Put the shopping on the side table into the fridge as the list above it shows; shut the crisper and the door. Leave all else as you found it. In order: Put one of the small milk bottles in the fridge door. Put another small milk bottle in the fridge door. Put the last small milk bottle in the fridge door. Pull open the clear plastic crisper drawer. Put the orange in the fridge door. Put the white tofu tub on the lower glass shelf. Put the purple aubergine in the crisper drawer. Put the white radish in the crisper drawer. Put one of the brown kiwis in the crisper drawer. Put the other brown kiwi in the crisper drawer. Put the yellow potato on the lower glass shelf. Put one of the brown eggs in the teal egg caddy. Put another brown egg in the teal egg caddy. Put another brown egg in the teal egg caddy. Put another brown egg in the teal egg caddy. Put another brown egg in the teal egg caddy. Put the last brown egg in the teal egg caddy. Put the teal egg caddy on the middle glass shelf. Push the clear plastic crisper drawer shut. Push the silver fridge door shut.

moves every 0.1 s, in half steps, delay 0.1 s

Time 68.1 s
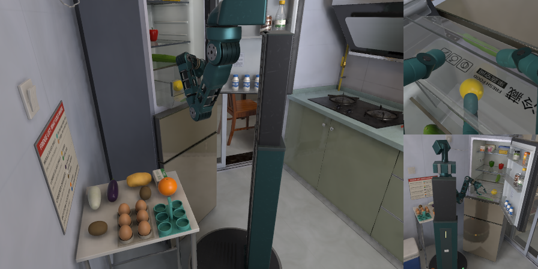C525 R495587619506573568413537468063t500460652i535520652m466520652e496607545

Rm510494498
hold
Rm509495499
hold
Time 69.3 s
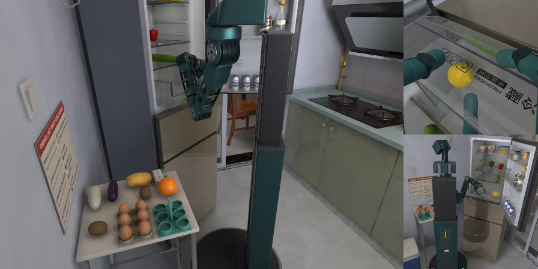C525 R495587619506573568413537468064t500460652i535520652m465520652e496607544

hold
hold
Rm509495498
hold
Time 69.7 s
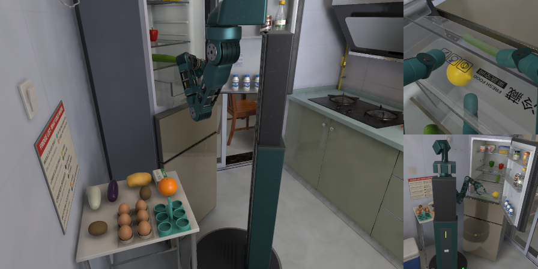C525 R495587619506573568413537468064t500460652i535520652m465520652e496607544

hold
hold
hold
hold
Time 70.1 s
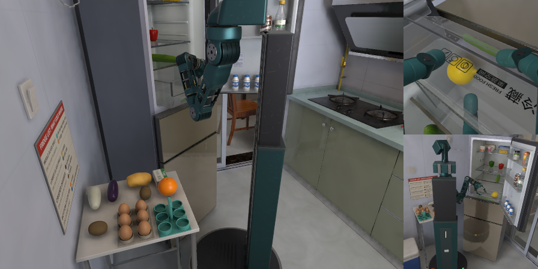C525 R495587619506573568413537468064t500460652i535520652m465520652e496607544

hold
hold
hold
hold
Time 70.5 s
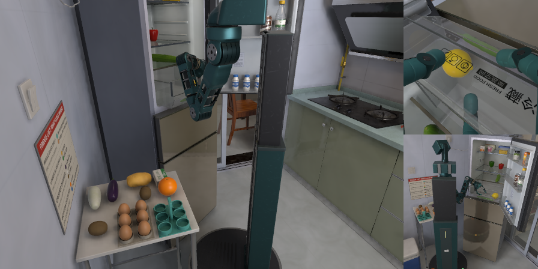C525 R495587619506573568413537468064t500460652i535520652m465520652e496607544

hold
hold
hold
hold
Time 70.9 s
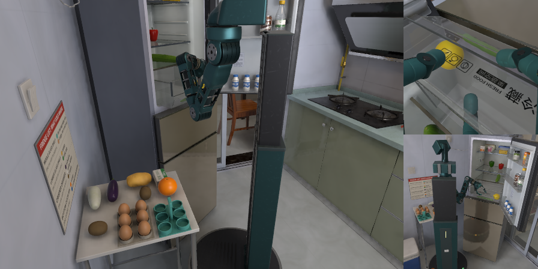C525 R495587619506573568413537468064t500460652i535520652m465520652e496607544

hold
hold
hold
hold
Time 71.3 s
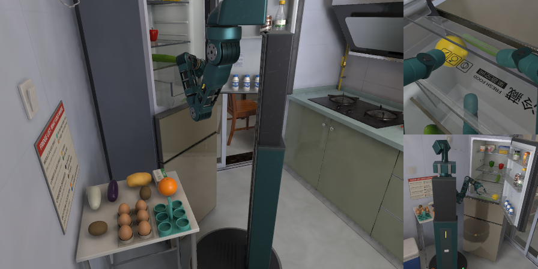C525 R495587619506573568413537468064t500460652i535520652m465520652e496607544

hold
hold
hold
hold
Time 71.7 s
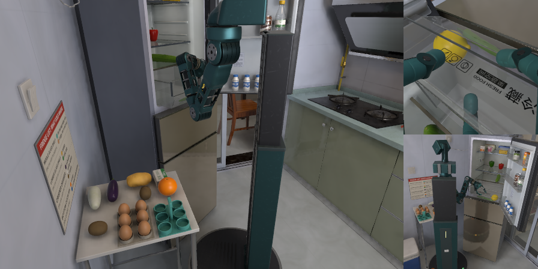C525 R495587619506573568413537468064t500460652i535520652m465520652e496607544

hold
Rm508495498
hold
hold
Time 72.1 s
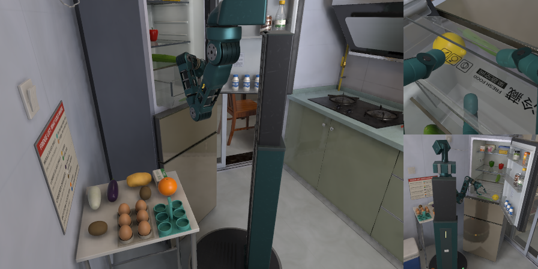C525 R495587619506573568413537468064t500460652i535520652m465520652e496607544

hold
hold
hold
hold
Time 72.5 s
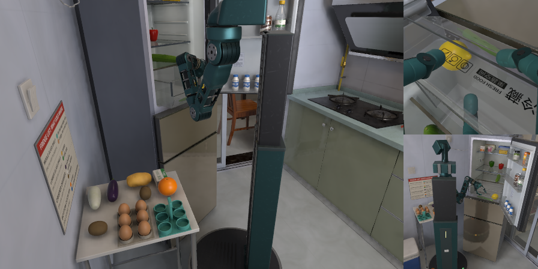C525 R495587619506573568413537468064t500460652i535520652m465520652e496607544

Rm508495499
hold
hold
hold
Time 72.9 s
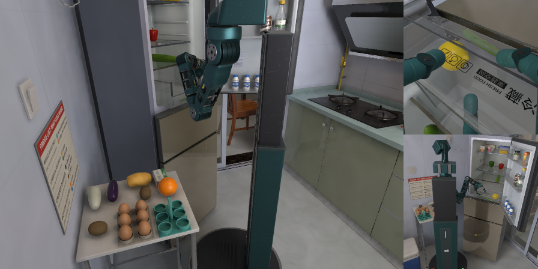C525 R495587619506573568413537468064t500460652i535520652m465520652e496607544

hold
Rm509495499
hold
hold
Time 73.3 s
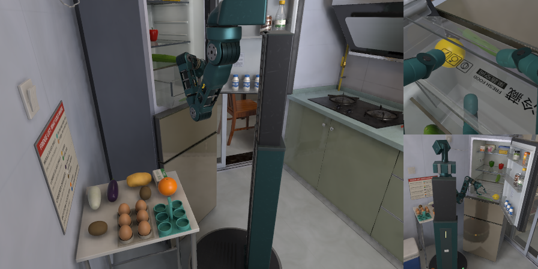C525 R495587619506573568413537468064t500460652i535520652m465520652e496607544

hold
hold
hold
hold
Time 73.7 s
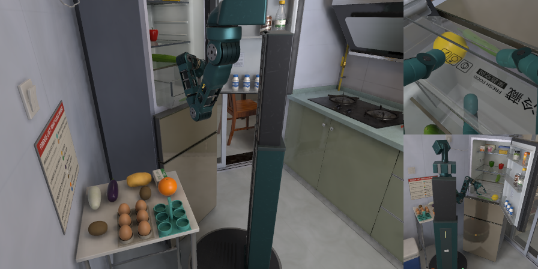C525 R495587619506573568413537468064t500460652i535520652m464521653e496607544

hold
Rm510494498
hold
hold
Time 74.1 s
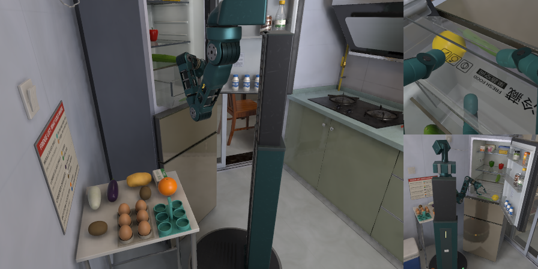C525 R495587619506573568413537468064t500460652i535520652m465520652e496607544

hold
hold
hold
hold
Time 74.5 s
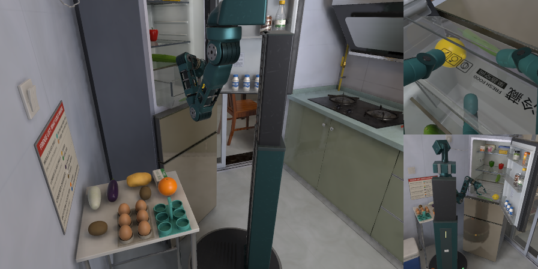C525 R495587619506573568413537468064t500460652i535520652m465520652e496607544

hold
hold
hold
hold
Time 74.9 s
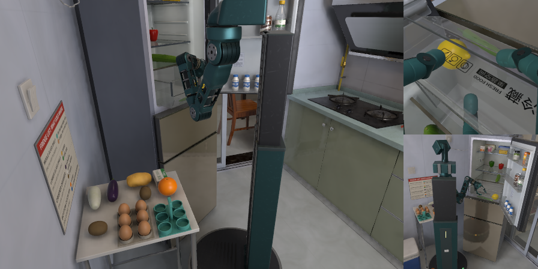C525 R495587619506573568413537468064t500460652i535520652m465520652e496607544

hold
hold
hold
hold
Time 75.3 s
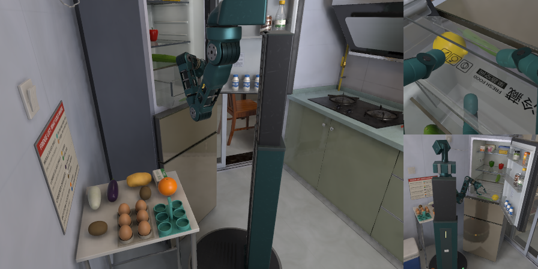C525 R495587619506573568413537468064t500460652i535520652m465520652e496607544

hold
hold
R496492504
R484482509500500500500
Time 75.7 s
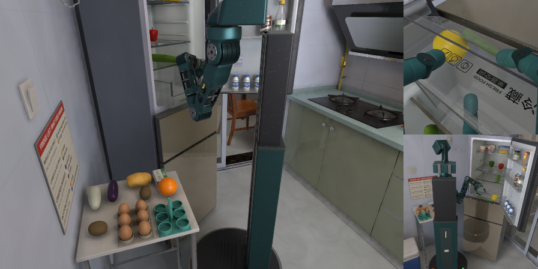C525 R495587619506573568413537469063t500460652i535520652m465520652e496607544

R476466509499496496500
R470450501496494490500t500498500i502501500m501499500
R469440482493492481500t500492500i506504500m493504500
R468440464491490476500t500487500i511506500m484509501
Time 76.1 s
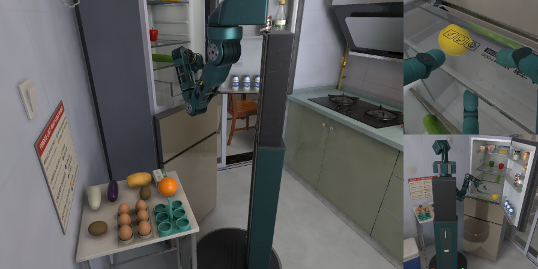C525 R489577619510574566417543464061t500458652i536521652m472516651e487600550

R463448444487484474500t500484500i515508500m478513501
R457458431484480474500t500485500i514508500m480512501
R448470425482476475500
R440482425484474480500
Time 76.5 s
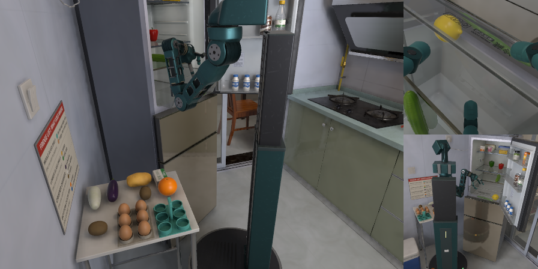C525 R481568607516578560430552451100t500441653i550529653m451529653e478595550

R434492425485470484500
R433498426485468487500
R431506427485466487500
R431514427486466488500
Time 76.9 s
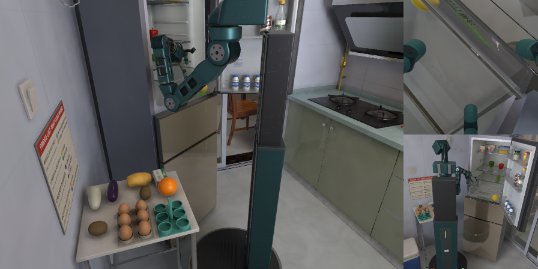C525 R467567591512583554451553431106t500438652i553531653m447531653e467592540

R433522429488468487500
R433530432489468486500
R437538433488468484500
R440544433489468483500
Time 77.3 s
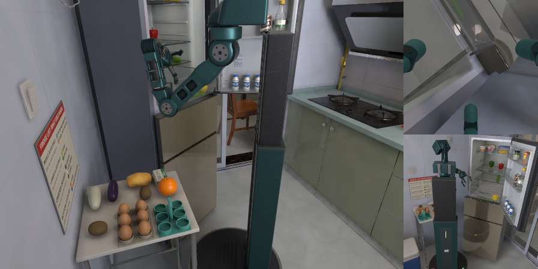C525 R452572575509586550475550417106t500438652i553531653m447531653e462594528

R447550435489468480500
R455556435491470479500
R462558434492472477500
R466556435494472476500
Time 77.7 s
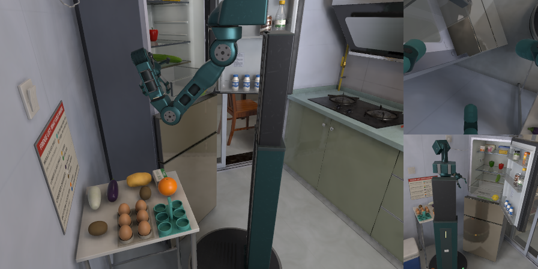C525 R441584561512588546503546411106t500438652i553531653m447531653e465599516

R472556436494472476500
R478558436495472474500
R482556437495472474500
R486554436496474476500
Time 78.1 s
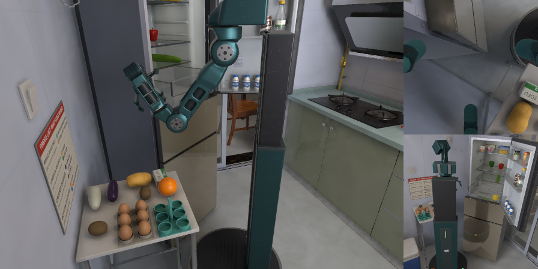C525 R435598545521586546534538414106t500438652i553531653m447531653e472605505

R489554436496474476500
R492554436498472474500
R496552435498472474500
R499550435496472476500
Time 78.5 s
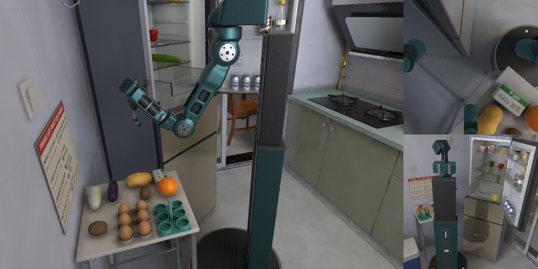C525 R434608533527583550554530421106t500438652i553531653m447531653e477607501

R502550435496472476500
R506550434499470476500
R509550434499470476500
R510548432498472477500
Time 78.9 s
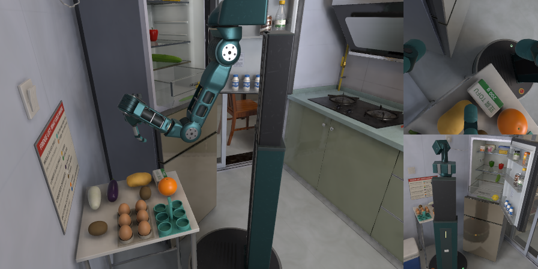C525 R435620517531577556577515438106t500438652i553531653m447531653e485610494

R515548431498472477500
R518550431499470476500
R522550430499470476500
R527548430499472476500
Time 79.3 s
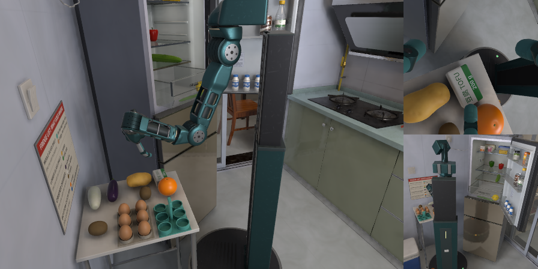C525 R439631501531571563590500456106t500438652i553531653m447531653e490611490

R532548429501472477500
R536550427501470477500
R542554428499470479500
R546556429501470480500
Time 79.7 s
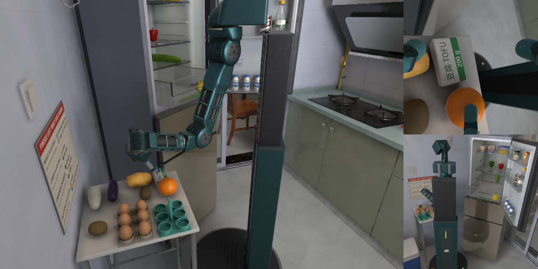C525 R445640488528566570596486475106t500438652i553531653m447531653e494612487

R547556436502472482500
R547554445502474484500
R539546457502478487500
R531536468500484492500
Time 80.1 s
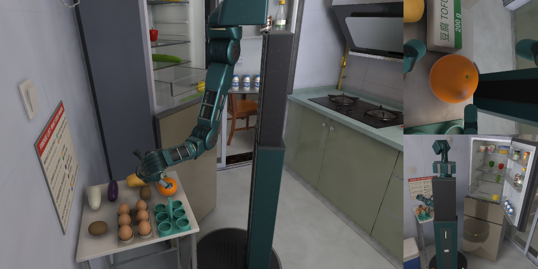C525 R456653474520560577596473496106t500438652i553531653m447531653e500612482

R517518484499492496500
hold
R499500501
R499500501
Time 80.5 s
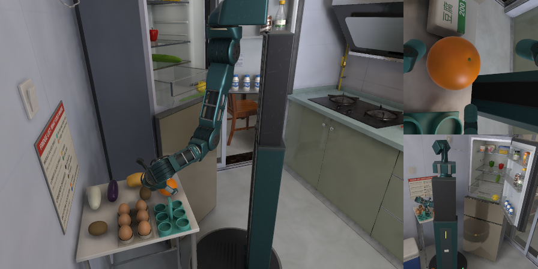C525 R458655472518560578596471500106t500438652i553531653m447531653e502613482

R500502503
R505514517
R508526531
R509526536
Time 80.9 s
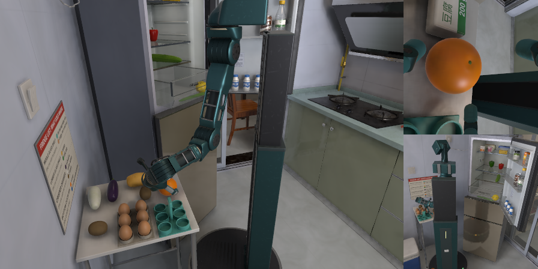C525 R459657474519560578596471500106t500438652i553531653m447531653e502613483

R509524533
R505520526
R504514518
R503508509
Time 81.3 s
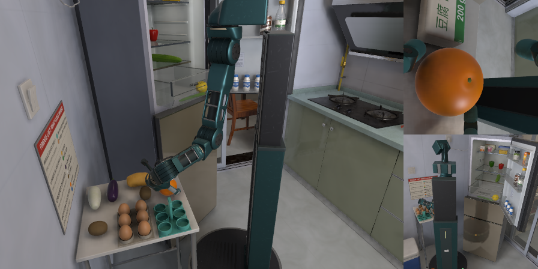C525 R460663481519560578596471500106t500438652i553531653m447531653e506615489

hold
hold
Rt500506500i498499500m502499500
Rt500511500i493496500m507496500
Rt500514500i490494500m510494500
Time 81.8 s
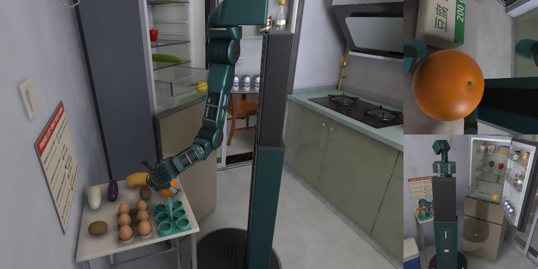C525 R461663481519560578596471500104t500441653i553530653m448530653e506616489

Rt500509500i490494500m510494500
Rt500493500i490494500m499500500
Rt500496500i498499500m504498500
Rt500504499i493496499m511494499
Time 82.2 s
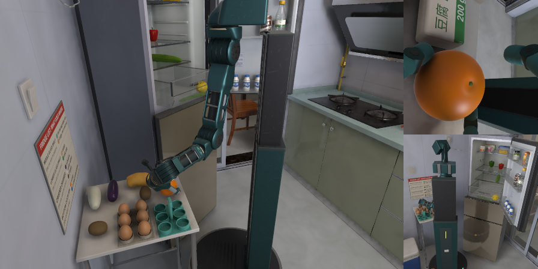C525 R460663481519560578596471500089t500445653i541524653m452528653e506616489

Rt500512499i488493498m518490498
Rt500512499i488493497m517490497
Rt500518498i486492497m521488496
R499496501t500519498
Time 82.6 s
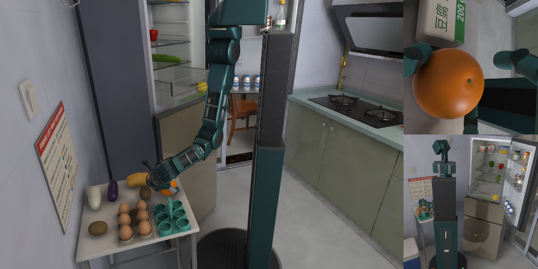C525 R460663481519560578596471500075t500446652i529517650m456525652e506616489

R497488503501502501500
R496478507503504503500m520488496
R493470510501508504500
R491468511501508504500
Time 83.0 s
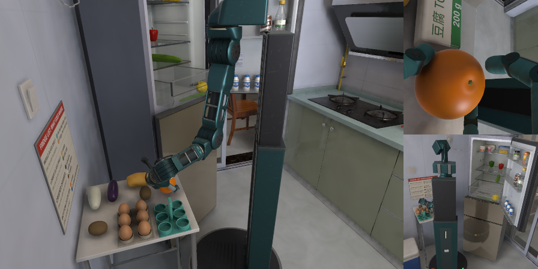C525 R460660482519560578596472497069t500448653i523513649m456525652e505616489

R493478507501506501500
hold
hold
hold
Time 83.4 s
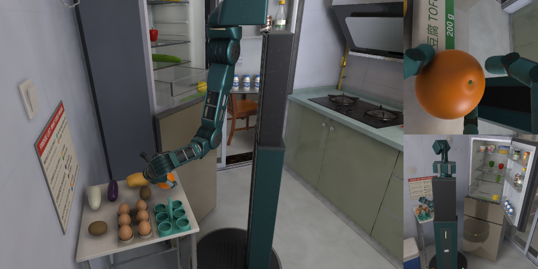C525 R459656484522560577596473493069t500448653i523513649m456525652e504615489

R494478517501508504500
R488456539504520507500
R488454566507528507500
R492462587510532507500
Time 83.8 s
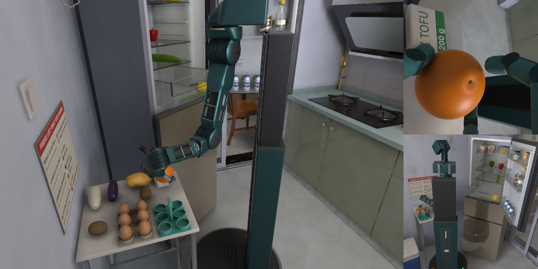C525 R457651489527559576596477484069t500448653i523513649m456525652e504615490

R504476603511534506500
R515490609510536505500
R527498607508536503500
R532498601510536502500
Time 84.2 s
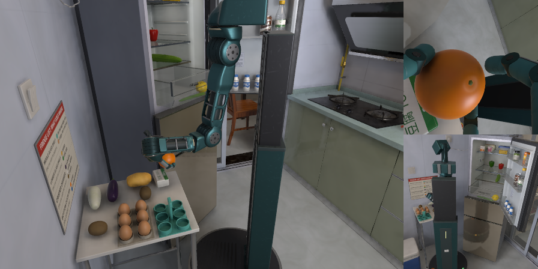C525 R459646511545555570589482457069t500448653i523513649m456525652e504617497

R537496594510538502500
R540494589508538503500
R544494582508538503500
R549492578508538503500
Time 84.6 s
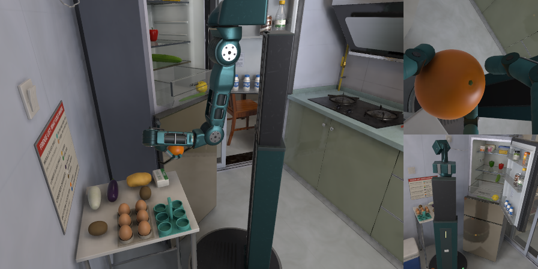C525 R468646531563553557573487433069t500448652i523513649m456525652e508618504

R553490574508538503500
R555488569508538503500
R558488567508536503500
R560486567511536503500
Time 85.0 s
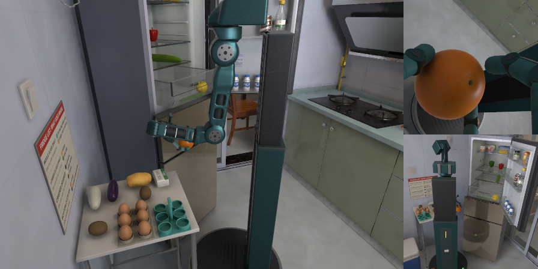C525 R482643548577552537547493412069t500448652i523513649m456525652e511618508

R563484564513536505500
R566482561514536503500
R572480561515536505500
R576478563515534505500
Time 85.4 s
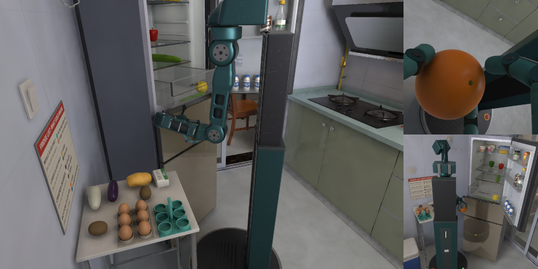C525 R495640559583551521524501403069t500448652i523513649m456525652e513618510

R579476563518534505500
R583472562518534505500
R586468562521532505500
R586464562521530505500
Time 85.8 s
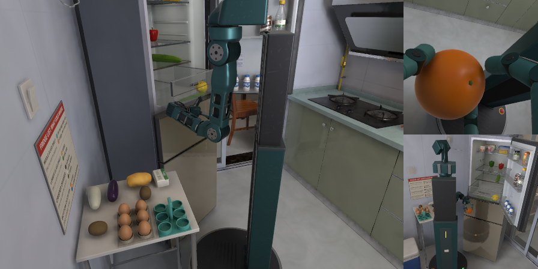C525 R512635572584553505497514401069t500448652i523513649m456525652e514619512

R585460563522530506500
R586458565524530505500
R583454567523528503500
R582450569521528505500
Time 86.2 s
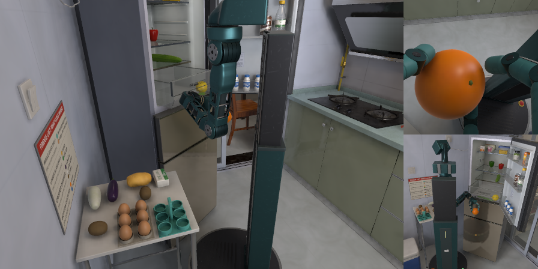C525 R531627585582557493473528408069t500448652i523513649m456525652e513618518

R579448569521528508500
R577446570521526508500
R576444569520522506500
R576442569518520508500t500515498m521489496
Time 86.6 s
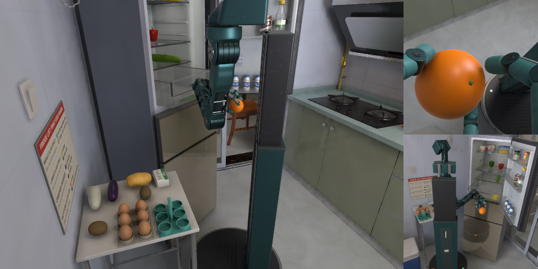C525 R548616599576563485452538421069t500448652i523513649m456525652e512614534

R574442567518516510500m521489496
R576440566518514513500m521489496
R576438563518510513500m521489496
R577438562518508513500m521489496
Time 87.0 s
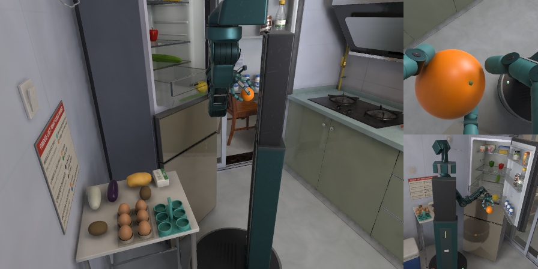C525 R567602615567573484438543434069t500448652i523513649m456525652e518603557

R579440560517504515500m521489496
R578440559518502516500m521490496
R578440559518498516500m521490496
R579440560518492519500m521490496
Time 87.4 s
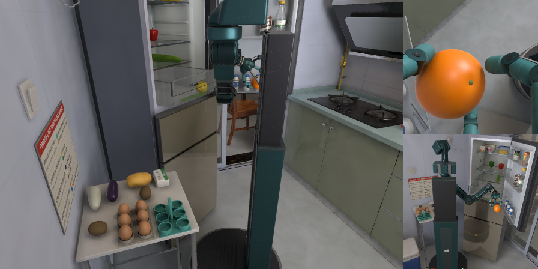C525 R582592627558581490432542441069t500448652i523513649m456525652e527594568

R579446563519486520500m521490496
R579454566519482520500m521490496
R573470566521480522500m521490496
R566488564522480526500m521490496
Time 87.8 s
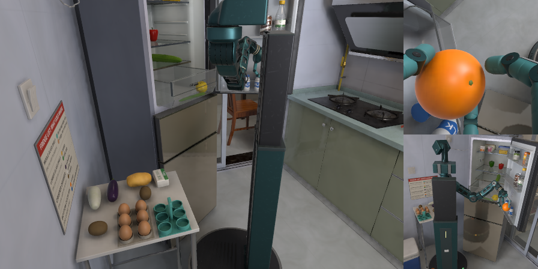C525 R599582641546589506431539439069t500448652i523513649m456525652e541579577

R554514557522484526500m521490496
R541536546519490523500m522490496
R524556535515494519500m522490496
R512566524511496514500m522490496
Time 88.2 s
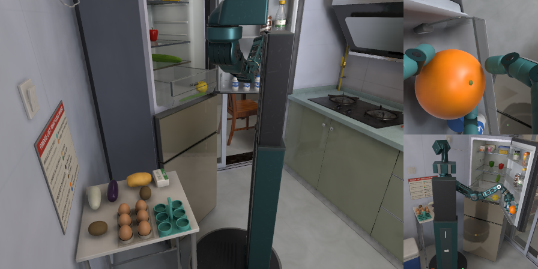C525 R610586652528594521430535438069t500448652i523513649m456525652e554570577

R504568513507498510500m521490496
R500560506504498507500m521490496
R500546500500500506500m521490496
R500538497m521490496
